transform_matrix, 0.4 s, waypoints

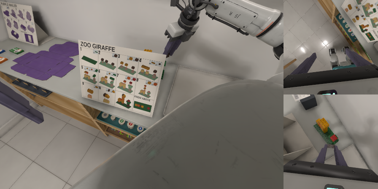R 460 -470 190, 35 -5 -93, -13 -99 0, 30. L 346 138 295, 0 0 -100, 0 -100 0, 128. Base. Head -37 52. Camera 130 -46 500, 49 -37 -78, -60 -80 0
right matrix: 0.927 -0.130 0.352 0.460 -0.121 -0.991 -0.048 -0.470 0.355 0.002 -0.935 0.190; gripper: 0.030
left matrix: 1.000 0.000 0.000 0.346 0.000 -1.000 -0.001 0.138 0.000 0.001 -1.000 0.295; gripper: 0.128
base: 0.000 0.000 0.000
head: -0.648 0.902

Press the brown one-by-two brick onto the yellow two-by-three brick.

right matrix: 0.891 0.304 0.338 0.534 0.283 -0.953 0.111 -0.449 0.356 -0.004 -0.935 0.200; gripper: 0.020
left matrix: 1.000 0.000 -0.001 0.346 0.000 -1.000 -0.001 0.138 -0.001 0.001 -1.000 0.295
head: -0.647 0.901
